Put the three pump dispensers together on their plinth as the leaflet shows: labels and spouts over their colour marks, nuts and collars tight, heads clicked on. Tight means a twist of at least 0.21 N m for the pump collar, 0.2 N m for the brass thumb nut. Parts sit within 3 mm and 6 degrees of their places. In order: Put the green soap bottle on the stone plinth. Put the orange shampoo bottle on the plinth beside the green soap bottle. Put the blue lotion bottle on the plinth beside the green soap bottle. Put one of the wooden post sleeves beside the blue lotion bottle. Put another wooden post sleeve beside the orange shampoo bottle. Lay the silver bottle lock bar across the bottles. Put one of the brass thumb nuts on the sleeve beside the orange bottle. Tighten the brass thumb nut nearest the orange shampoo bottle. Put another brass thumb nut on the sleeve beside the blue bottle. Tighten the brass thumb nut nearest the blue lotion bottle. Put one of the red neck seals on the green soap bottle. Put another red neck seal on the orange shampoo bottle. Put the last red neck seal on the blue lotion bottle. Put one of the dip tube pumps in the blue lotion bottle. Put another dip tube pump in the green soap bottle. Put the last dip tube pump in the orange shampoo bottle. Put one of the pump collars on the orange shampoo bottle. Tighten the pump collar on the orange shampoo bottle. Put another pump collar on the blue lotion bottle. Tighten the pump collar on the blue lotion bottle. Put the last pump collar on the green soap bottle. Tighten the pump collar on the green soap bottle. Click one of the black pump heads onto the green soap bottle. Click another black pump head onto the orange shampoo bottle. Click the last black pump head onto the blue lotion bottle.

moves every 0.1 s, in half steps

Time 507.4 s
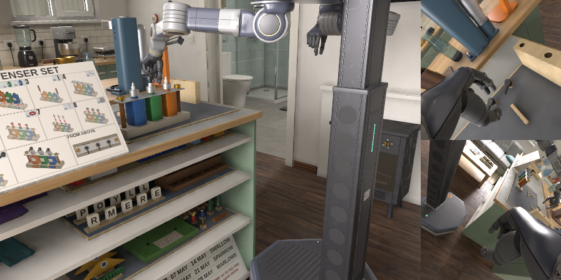C519 R626540678500600500432500426018t515524624i515570626m507543574r490540566l479539559e685509641 L438563647500600500552500415037t515479624i524427625m506427625r490460566l478461559e474499550

L493544571500462502500e538524603
L494548563500466502500e545532596
L495552549500474502500e548540584
L496550524500484502500
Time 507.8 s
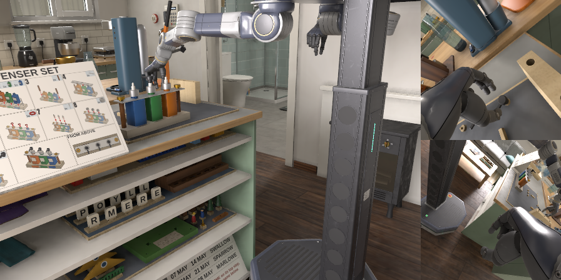C519 R626540678500600500432500426018t515524624i515570626m507543574r490540566l479539559e685509641 L438574662500600500571500430037t515479624i524427625m506427625r490460566l478461559e483506570

L496544504
L497538494
L500530496
L502518496
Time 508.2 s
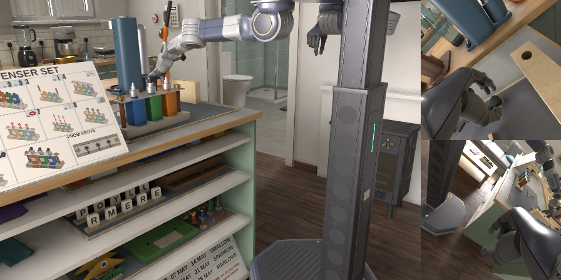C519 R626540677500600500432500426018t515524624i515570626m507543574r490540566l479539559e685509641 L437582663500600500573500432037t515479624i524427625m506427625r490460566l478461559e485512574

hold
hold
hold
hold
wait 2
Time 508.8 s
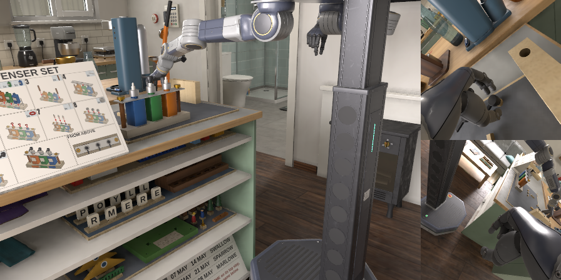C519 R626540678500600500432500426018t515524624i515570626m507543574r490540566l479539559e685509641 L437583663500600500573500432037t515479624i524427625m506427625r490460566l478461559e485512574

L499498494
hold
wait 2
L502498498
L504498498502500498500t500496500i500504500m500504500
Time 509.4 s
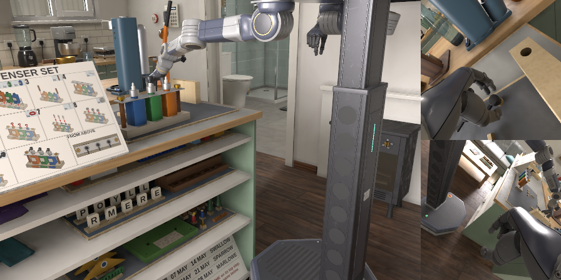C519 R626540678500600500432500426018t515524624i515570626m507543574r490540566l479539559e685509641 L437583662499600500573500432037t515479624i524427625m506427625r490460566l478461559e485512573

Li500505500
Lt500496500i500505500m500504500
Lt500496500i500505500m500504500
Li500505500m500504500
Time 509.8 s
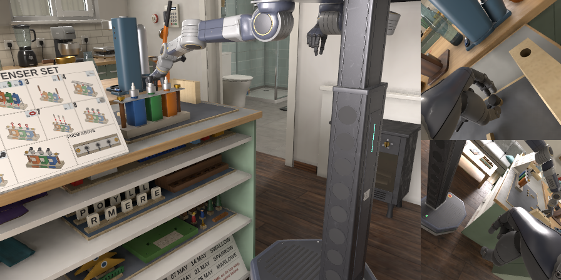C519 R626540678500600500432500426018t515524624i515570626m507543574r490540566l479539559e685509641 L437583663501600501573500432027t515475624i524433625m506432625r490460566l478461559e485512573

Lt500497500i500505500m500504500
Lt500496500i500506500m500504500
Li500506500m500504500
Lt499499500i500506500m500505500
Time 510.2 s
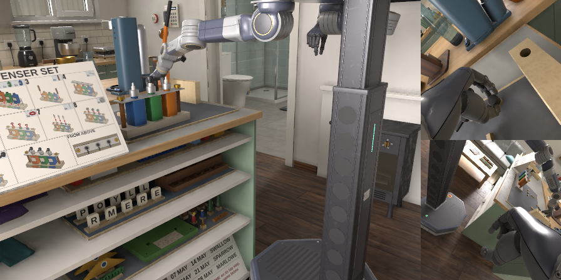C519 R626540678500600500432500426018t515524624i515570626m507543574r490540566l479539559e685509641 L437583663500600500573500432019t515472624i524439626m506437625r490460566l478461559e485512573

Lt500499500i499502500m501500500
Lt501490497i498505498m500503498r500500499l501500499
Lt502482495i498508497m500506497r500500497l501500497
L502496496t502477493i498511496m499509496
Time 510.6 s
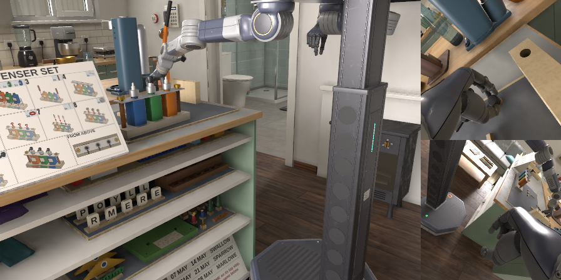C519 R626540678500600500432500426018t515524624i515570626m507543574r490540566l479539559e685509641 L437583663501600500573500432017t515471624i524440626m506437625r490460565l479461558e485512573

L500484496t502479493i498511496r500500497
L499466494t502479493i498512496m499510496r500500497l501499497
L504448482500508500500
L507438469500518500500r500500497
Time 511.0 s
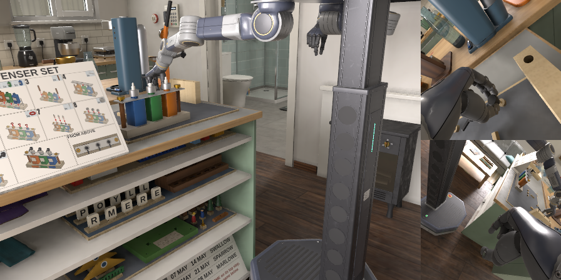C519 R626540678500600500432500426018t515524624i515570626m507543574r490540566l479539559e685509641 L438577662500600500572500430016t515469624i524440626m505438625r490460561l479460555e482508570

Re498498504 L510438455500526500500r500500497l500500498e464458435
L513446447500534500500e467462425
L512454441500538500500
L513458443500538498500r500499498l500499498
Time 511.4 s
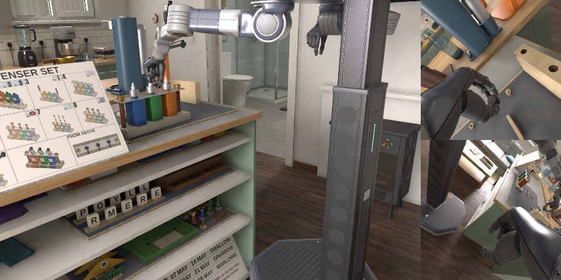C519 R626540677500600500432500426018t515524624i515570626m507543574r490540566l479539559e685509641 L440565651499600500553501415016t515469624i524440626m505438625r490460559l479460553e475500554

L513464443500536498500
L515466442500536498500
L515468442500538498500r499499499l500499499
L513470443500538498500
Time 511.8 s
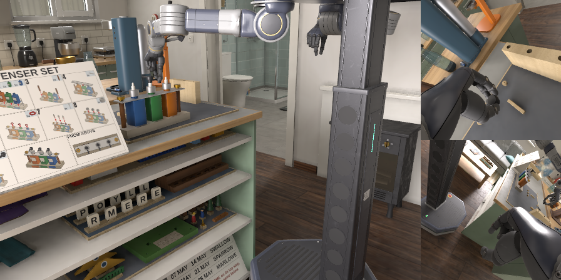C519 R626540678500600500432500426018t515524624i515570626m507543574r490540566l479539559e685509641 L442558639500600500528500404016t515469624i524440626m505438625r490459557l479459551e471501539

L513472443500538500500e495508452
L513472443500538500500r500498499e498506456
L515472442500536498500e499504464
L515474442500536498500e501510464
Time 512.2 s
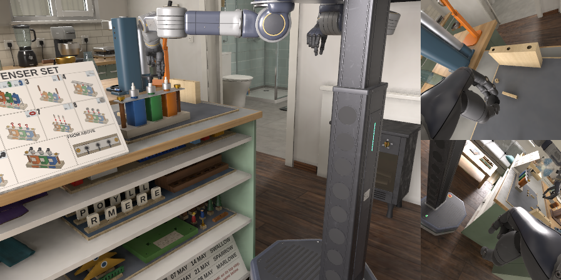C519 R626540677500600500432500426018t515524624i515570626m507543574r490540566l479539559e685509641 L445552627500600500501500400016t515469624i524440626m505438625r490457556l478458551e471502528

L513474443500536498500e501508470
L513478443500536498500e501506474
L513480443500536498500e502502478
L513478445500538498500
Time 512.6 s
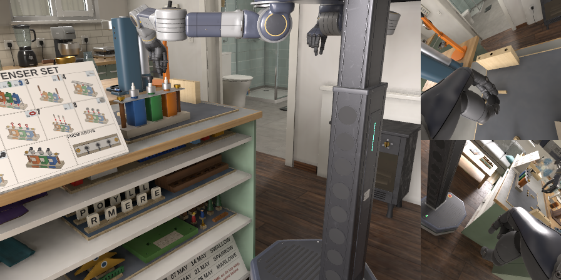C519 R626540677500600500432500426018t515524624i515570626m507543574r490540566l479539559e685509641 L448547615500600501474501404016t515469624i524440626m505438625r490457556l478458551e471503521

L513478445498538500500
L513478445498536500500
L513480443498536498500
L513482443500536498500
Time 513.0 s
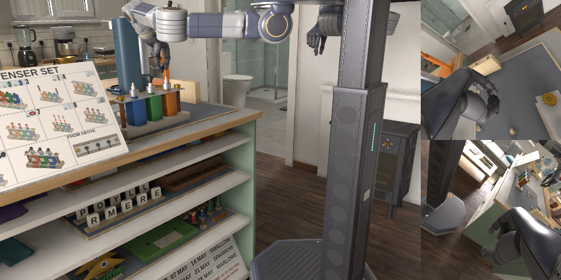C519 R626540677500600500432500426018t515524624i515570626m507543574r490540566l479539559e685509641 L450542603500600500448500415016t515469624i524440626m505438625r490457556l478458551e472503517

L513484443500536498500e504494483
L515484442498536500500
L513486443498536500500
L515488444500536498500
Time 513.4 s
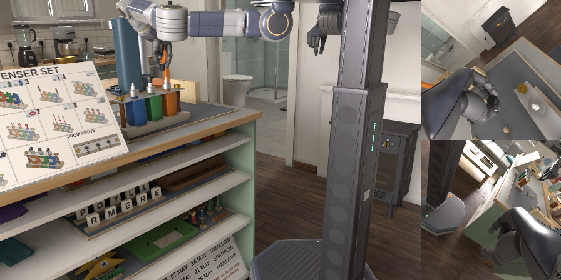C519 R626540677500600500432500426018t515524624i515570626m507543574r490540566l479539559e685509641 L453539591500600500426500432015t515469624i524442625m505438625r490457556l478458551e472502513

L513490445500536498500
L513494445498536500500e503490490
L513500445498536500500m501511495e503492490
L513506449498532498500e503492490
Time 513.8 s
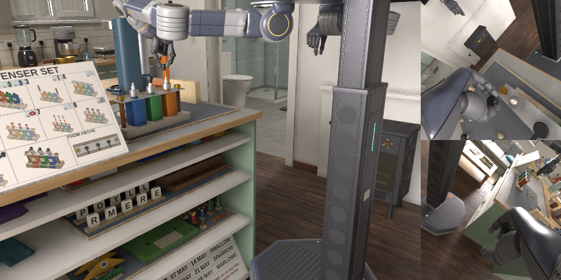C519 R626540677500600500432500426018t515524624i515570626m507543574r490540566l479539559e685509641 L456538579500600500411500455014t516469624i524443625m505437625r490457556l478458551e473501510

L509514467500520498500e503492490
L504520483500510500500e501494494
L501516494e500496500
Le498500504
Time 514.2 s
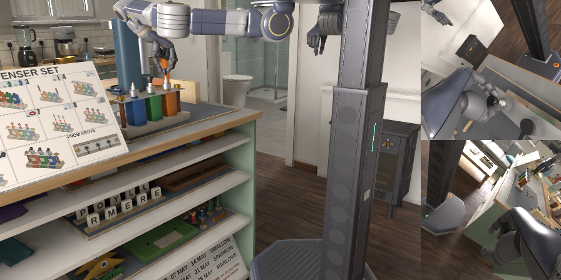C519 R626540677500600500432500426018t515524624i515570626m507543574r490540566l479539559e685509641 L457541574500600500407500464014t516469624i524443625m506437625r490457556l478458551e474500508

L502498498
hold
hold
L502500496500498498500
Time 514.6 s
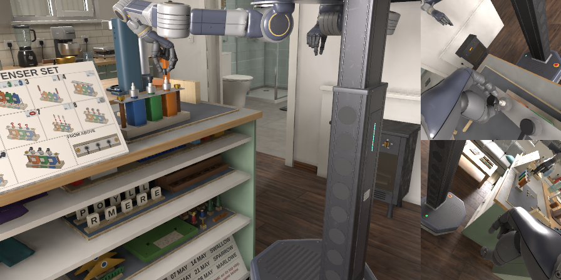C519 R626540677500600500432500426018t515524624i515570626m507543574r490540566l479539559e685509641 L457541574500600499407500464014t516469624i524443625m506437625r490457556l478458551e474500508

L503500494500494498500
L503500494500494498500
L503502494500494498500
L504508496
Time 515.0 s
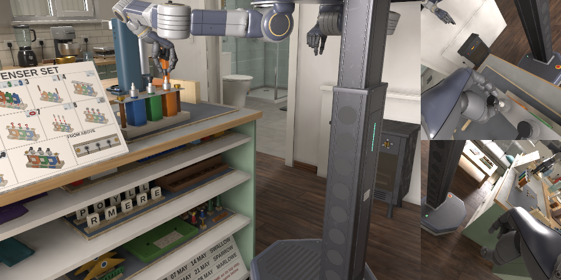C519 R626540677500600500432500426018t515524624i515570626m507543574r490540566l479539559e685509641 L457541573502600499408501460014t516469624i524443625m506437625r490457556l478458551e474501506

L502514498
L500518498
L500518498
L502518498
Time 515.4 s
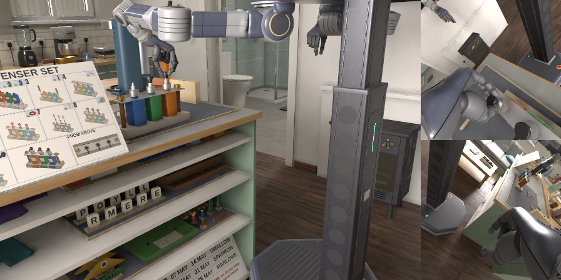C519 R626540677500600500432500426018t515524624i515570626m507543574r490540566l479539559e685509641 L458544573502600499408502460014t516469624i524443625m506437625r490457556l478458551e474503506

L500518498
L500516498
hold
L500508498
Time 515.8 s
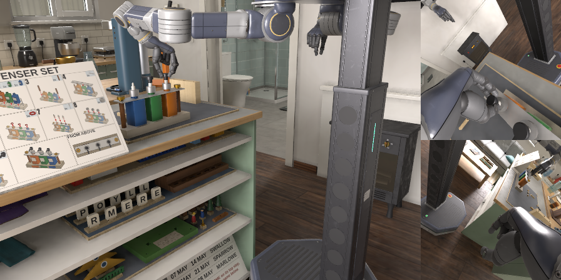C519 R626540677500600500432500426018t515524624i515570626m507543574r490540566l479539559e685509641 L458546573502600499408501460014t516469624i524444625m506437624r490457556l478458551e474504506

L500500498
L502496498
L502494498
L502494498
